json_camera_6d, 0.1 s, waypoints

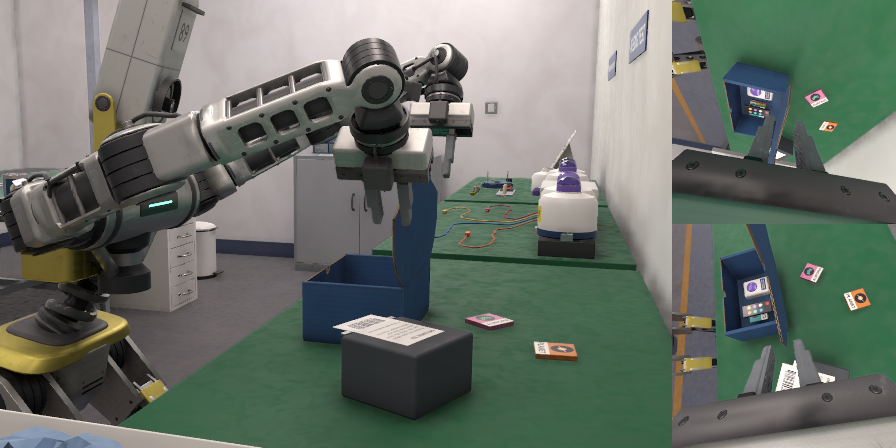R 71 -14 934, 15 72 68, 96 6 -27, 26. L 177 -96 1289, -13 96 -26, 96 6 -29, 26. Base. Camera 332, 0 -99 -15
{"right": {"position": [0.071, -0.014, 0.934], "rotation": [0.236, -0.695, 0.679, 0.960, 0.059, -0.274], "gripper": 0.026}, "left": {"position": [0.177, -0.096, 1.289], "rotation": [0.258, 0.285, 0.923, 0.957, 0.056, -0.285], "gripper": 0.026}, "base": [0.000, 0.000, 0.000]}

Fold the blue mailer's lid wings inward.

{"right": {"position": [0.071, -0.014, 0.934], "rotation": [0.236, -0.695, 0.679, 0.960, 0.059, -0.274], "gripper": 0.026}, "left": {"position": [0.179, -0.097, 1.289], "rotation": [0.245, 0.285, 0.927, 0.961, 0.054, -0.271], "gripper": 0.026}, "base": [0.000, 0.000, 0.000]}
